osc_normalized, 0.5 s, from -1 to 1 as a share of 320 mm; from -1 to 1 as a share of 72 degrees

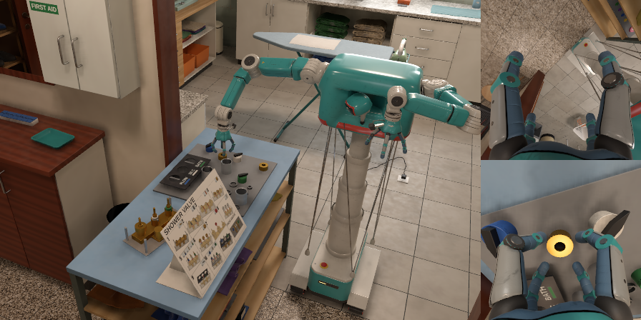R 223 -646 58, 0 -1 -100, 85 52 0, 58, tips 0 -36 123, 36 0 123, 0 36 123, -36 0 123. L 396 140 391, 0 0 -100, 0 -100 0, 126, tips 0 73 123, 73 0 123, 0 -73 123, -73 0 123. Base. Camera 2059 225 1348, -77 -32 -55, -40 92 2

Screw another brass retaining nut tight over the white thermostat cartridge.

[0.002, -0.009, -0.063, -0.003, 0.008, 0.208, 0.07, 0.000, 0.000, 0.000, 0.000, 0.000, 0.000, 0.000, 0.000, 0.000, 0.000, 0.000, 0.000, 0.000, 0.000, 0.000, 0.000, 0.000, 0.000, -1.00, 0.000, 0.000, 0.000, 0.000, 0.000, 0.000, 0.000, 0.000, 0.000, 0.000, 0.000, 0.000, 0.000, 0.000, 0.000]
